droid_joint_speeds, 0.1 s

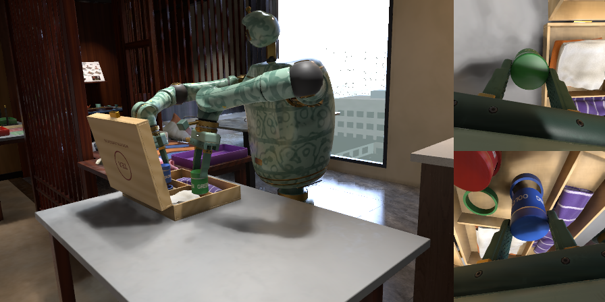R joints 98 16 -100 71 -98 92 -112, 530 -39 99, -21 20 -96, -69 -72 0, 50. L joints 117 58 -113 118 -124 87 -140, 485 273 148, 23 2 -97, 8 -100 0, 50. Torso joints 284. Base. Camera 806 1317 437, -36 -91 -21, -93 37 -5

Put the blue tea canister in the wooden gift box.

[-0.08, 0.01, -0.02, -0.01, -0.03, -0.07, 0.01, 0.64, 0.00, 0.00, 0.00, 0.00, 0.00, 0.00, 0.00, 0.64, 0.000, 0.000, 0.000, 0.00]
